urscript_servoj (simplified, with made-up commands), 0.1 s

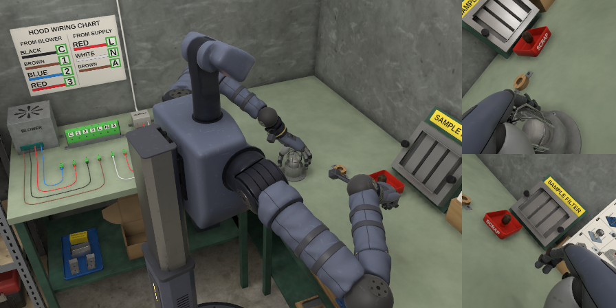R joints 16 73 -24 138 41 -62 48, 452 -262 1021, 19 4 -98, 96 20 19, 70, tips 15 4 124, 24 89 126, 6 89 125, -10 40 66, -21 39 60. L joints 89 56 -118 116 48 -34 45, 482 173 904, -1 1 -100, -80 61 1, 83, tips 15 2 124, 21 -96 126, 4 -96 126, -13 -96 122, -27 -95 107. Torso joints 751. Base. Camera -384 -891 1911, 40 71 -57, 86 -51 -3
right: servoj([0.2804, 1.2828, -0.4120, 2.4081, 0.7129, -1.0746, 0.8309])
right: rq_move(69)
right: set_thumb([0.015, 0.004, 0.124])
right: set_index([0.024, 0.089, 0.126])
right: set_middle([0.006, 0.089, 0.125])
right: set_ring([-0.010, 0.040, 0.066])
right: set_little([-0.021, 0.039, 0.060])
left: servoj([1.5552, 0.9696, -2.0643, 2.0265, 0.8405, -0.6005, 0.7937])
left: rq_move(34)
left: set_thumb([0.015, 0.002, 0.124])
left: set_index([0.021, -0.096, 0.126])
left: set_middle([0.004, -0.096, 0.126])
left: set_ring([-0.013, -0.096, 0.122])
left: set_little([-0.027, -0.095, 0.107])
set_torso([0.751])
set_base([0.000, 0.000, 0.0000])

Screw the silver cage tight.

right: servoj([0.2798, 1.2844, -0.4112, 2.4066, 0.7145, -1.0723, 0.8302])
right: rq_move(70)
right: set_ring([-0.010, 0.040, 0.065])
left: servoj([1.4300, 0.9445, -1.9298, 2.1047, 0.5876, -0.9198, 1.2794])
left: rq_move(33)
left: set_index([0.021, -0.096, 0.125])
left: set_little([-0.028, -0.097, 0.107])
set_base([0.000, 0.000, -0.0001])
